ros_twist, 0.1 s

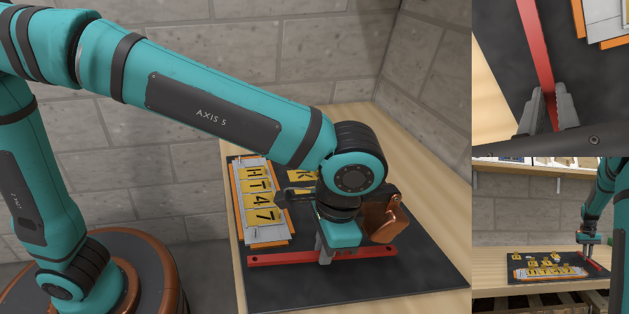R 677 37 48, 0 0 -100, -31 95 0, 15. Camera 605 -293 507, -21 77 -60, 97 24 -3

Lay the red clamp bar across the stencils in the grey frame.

twist: {linear: {x: -0.145, y: 0.116, z: 0.075}, angular: {x: 0.00, y: 0.00, z: -1.15}}
gripper: {position: 0.000}
